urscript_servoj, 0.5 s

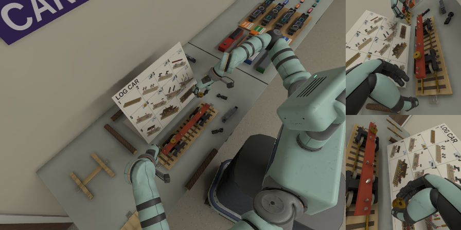R joints 82 75 -55 126 99 -76 57, 483 -143 970, 0 -1 -100, 79 61 0, 18, tips 13 26 104, 20 56 106, 5 56 105. L joints 78 84 -53 106 135 -74 -8, 511 235 982, 0 1 -100, -39 92 0, 34, tips 13 -16 105, 20 -62 106, 5 -62 105. Torso joints 174. Base. Camera 321 376 1711, 27 -42 -87, -88 -48 -4
servoj([1.4373, 1.3103, -0.9543, 2.1932, 1.7242, -1.3287, 1.0006]) # right
rq_move(200) # right
set_thumb([0.013, 0.026, 0.104]) # right
set_index([0.020, 0.056, 0.106]) # right
set_middle([0.005, 0.056, 0.105]) # right
servoj([1.3565, 1.4598, -0.9179, 1.8445, 2.3512, -1.2896, -0.1367]) # left
rq_move(149) # left
set_thumb([0.013, -0.016, 0.105]) # left
set_index([0.020, -0.062, 0.106]) # left
set_middle([0.005, -0.062, 0.105]) # left
set_torso([0.174])
set_base([0.000, 0.000, 0.0000])

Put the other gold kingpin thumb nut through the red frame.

servoj([1.4867, 1.1233, -1.0013, 2.2205, 1.6761, -1.3529, 1.0362]) # right
rq_move(247) # right
set_thumb([0.015, 0.037, 0.101]) # right
set_index([0.019, 0.049, 0.104]) # right
set_middle([0.005, 0.052, 0.103]) # right
servoj([1.3565, 1.4603, -0.9176, 1.8458, 2.3510, -1.2886, -0.1360]) # left
set_index([0.020, -0.062, 0.105]) # left
set_base([0.000, 0.000, 0.0002])
